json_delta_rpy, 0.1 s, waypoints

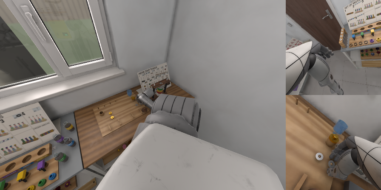R 378 -667 26, 0 0 -100, 84 -54 0, 29, tips 15 28 134, 26 72 136, 6 73 135, -11 43 71. L 451 510 372, 0 0 -100, -100 0 0, 104, tips 9 10 133, 25 -112 135, 6 -113 135, -11 -113 131. Base. Head -66 44. Camera 85 -75 774, 29 -66 -70, -91 -40 0

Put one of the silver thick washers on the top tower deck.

{"right": {"position": {"x": -1.1, "y": 0.1, "z": -2.0}, "rotation": {"roll": -0.1, "pitch": 0.0, "yaw": 0.0}, "grip": 0.20, "thumb": {"thumb_x": 1.0, "thumb_y": 4.0, "thumb_z": 0.0}, "index": {"index_x": 0.0, "index_y": -5.0, "index_z": 0.0}, "middle": {"middle_x": 0.0, "middle_y": -5.0, "middle_z": 0.0}, "ring": {"ring_x": 0.0, "ring_y": 0.0, "ring_z": -0.1}}, "left": {"position": {"x": -0.1, "y": -0.1, "z": 0.0}, "rotation": {"roll": -0.2, "pitch": 0.1, "yaw": 0.1}}, "base": {"forward": 0.3, "left": 0.6, "turn_left": 0.0}, "head": {"pan": 0.5, "tilt": 0.0}}
